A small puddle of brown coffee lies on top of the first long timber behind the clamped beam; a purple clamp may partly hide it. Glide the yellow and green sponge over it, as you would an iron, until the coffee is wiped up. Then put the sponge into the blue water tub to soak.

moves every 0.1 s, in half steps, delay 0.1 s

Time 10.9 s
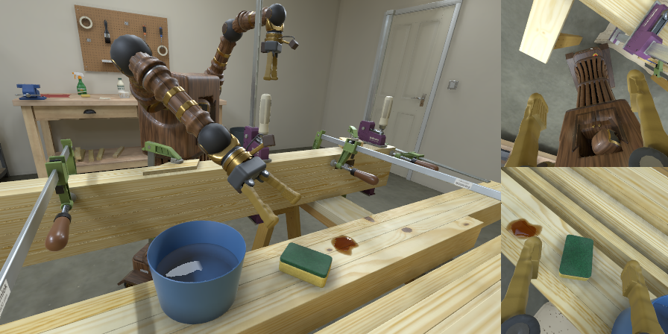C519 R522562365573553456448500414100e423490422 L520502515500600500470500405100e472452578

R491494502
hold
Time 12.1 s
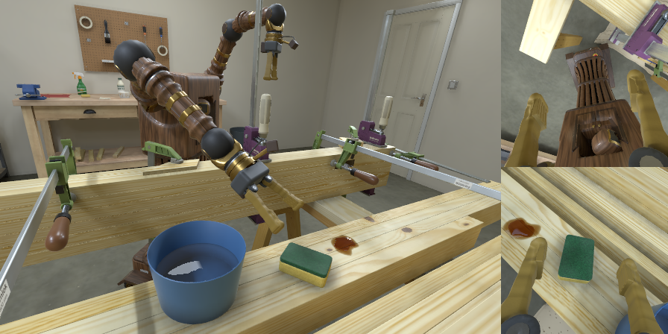C519 R525565364573553457449500414089e425493421 L520502515500600500470500405100e472452578

R535564482
R528568484
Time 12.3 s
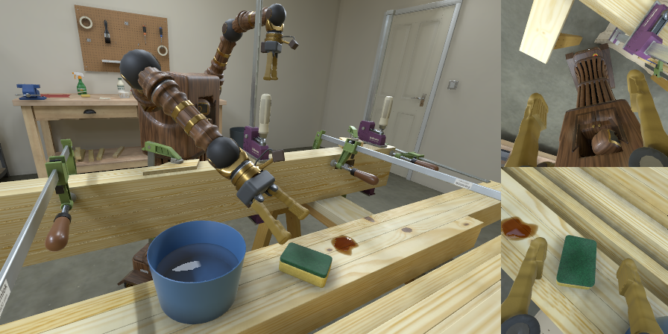C519 R528570362572553457449500414089e429498421 L520502515500600500470500405100e472452578

R522566487
R510558492
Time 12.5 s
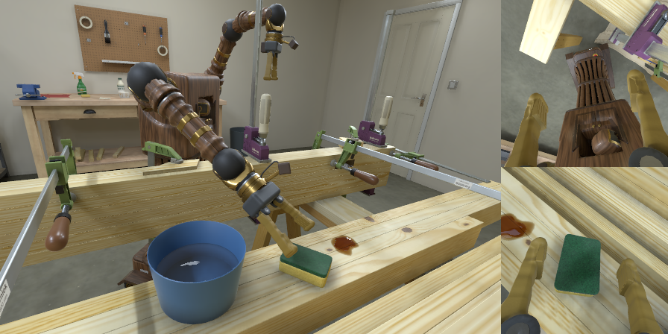C519 R532577360572554457449500414089e433508420 L520502515500600500470500405100e472452578

R505548495
R500536498
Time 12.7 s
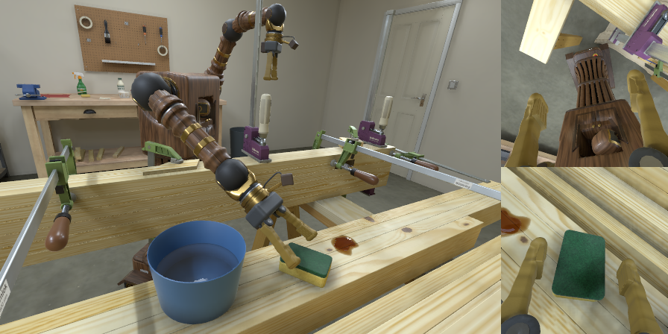C519 R533581360572554457449500414089e434511420 L520502515500600500470500405100e472452578

R498524500
hold
